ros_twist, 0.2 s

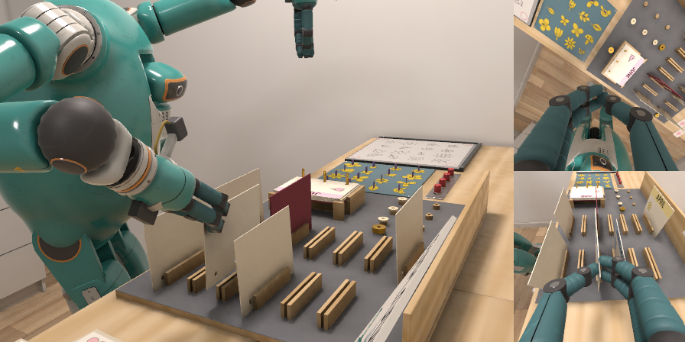R 265 -515 144, 46 64 -62, 83 -56 4, 0, tips 0 -7 144, 12 7 146, -12 6 146. L 468 -18 336, 0 0 -100, -1 -100 0, 0, tips 0 5 145, 12 -3 146, -12 -3 146. Base. Camera 312 -1148 375, 3 96 -26, 100 -4 -5

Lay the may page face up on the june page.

right_twist: {linear: {x: 0.000, y: -0.001, z: 0.203}, angular: {x: 0.00, y: 0.00, z: 0.00}}
right_gripper: {position: 0.000}
right_thumb: {thumb_x: 0.000, thumb_y: 0.000, thumb_z: 0.000}
right_index: {index_x: 0.000, index_y: 0.000, index_z: 0.000}
right_middle: {middle_x: 0.000, middle_y: 0.000, middle_z: 0.000}
left_twist: {linear: {x: 0.000, y: 0.000, z: 0.000}, angular: {x: 0.00, y: 0.00, z: 0.00}}
left_gripper: {position: 0.000}
left_thumb: {thumb_x: 0.000, thumb_y: 0.000, thumb_z: 0.000}
left_index: {index_x: 0.000, index_y: 0.000, index_z: 0.000}
left_middle: {middle_x: 0.000, middle_y: 0.000, middle_z: 0.000}
cmd_vel: {linear: {x: 0.000, y: 0.000}, angular: {z: 0.00}}
